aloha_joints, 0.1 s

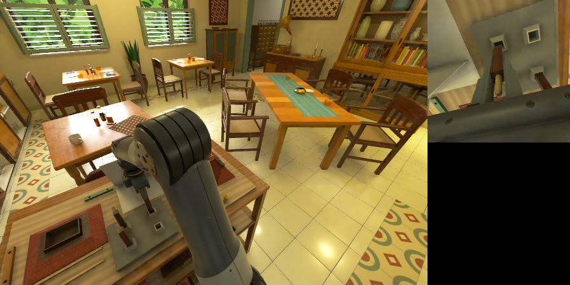R joints -9 31 84 0 66 100, 505 75 171, -1 0 -100, -100 1 1, 17. Torso joints 498. Base. Camera 12 102 719, 65 -48 -59, -59 -80 0
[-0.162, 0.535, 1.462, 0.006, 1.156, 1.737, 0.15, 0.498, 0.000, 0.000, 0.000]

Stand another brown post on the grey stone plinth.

[-0.162, 0.537, 1.471, 0.005, 1.146, 1.745, 0.00, 0.498, 0.000, 0.000, 0.000]
